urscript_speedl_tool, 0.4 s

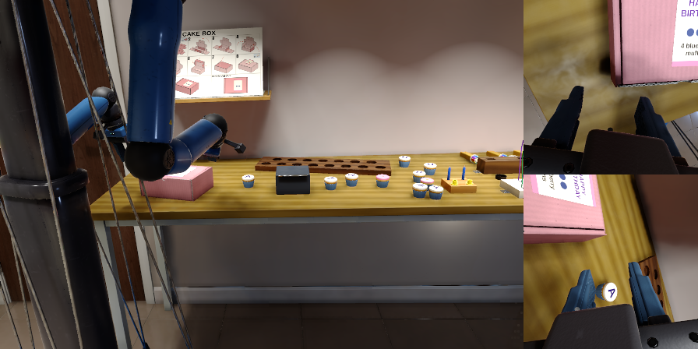R -176 322 1247, -14 54 83, 19 -81 56, 40. L -481 345 1303, 19 96 19, 84 -6 -54, 60. Base. Camera 493, -1 31 95, 100 4 0

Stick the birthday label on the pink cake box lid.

speedl(in_tool([0.000, 0.000, 0.000, 0.00, 0.00, 0.00]), a=5) # right
rq_move(146) # right
speedl(in_tool([-0.027, -0.044, -0.008, 0.08, 0.04, 0.09]), a=5) # left
rq_move(92) # left
set_base([0.000, 0.000, 0.000])
